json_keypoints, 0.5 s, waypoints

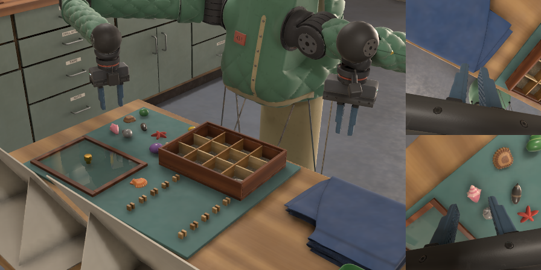R 738 -36 103, 0 0 -100, -96 29 0, 45. L 582 680 231, 0 0 -100, 38 -92 1, 16. Base. Camera 1597 1264 822, -61 -63 -48, -72 69 0
{"right": {"points": [737.7, -35.3, 222.5, 769.0, -45.1, 102.6, 707.0, -26.0, 102.4]}, "left": {"points": [582.1, 680.8, 351.0, 589.2, 663.6, 231.1, 575.3, 696.9, 230.9]}, "base": [0.0, 0.0, 0.000]}

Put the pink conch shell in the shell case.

{"right": {"points": [739.4, -30.2, 146.7, 770.7, -40.3, 26.8, 708.6, -21.2, 26.6]}, "left": {"points": [582.3, 680.9, 350.9, 589.4, 663.7, 231.0, 575.5, 697.1, 230.8]}, "base": [0.0, -0.1, 0.000]}
